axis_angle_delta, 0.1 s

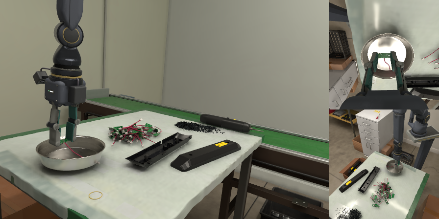R 340 136 62, -6 6 -100, 70 71 0, 31. Camera 407 -451 261, 27 94 -21, 96 -26 8

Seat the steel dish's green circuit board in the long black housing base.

position: 0.7 -0.4 0.8; rotation: 0.71 0.70 0.02 2.2; gripper: 0.1
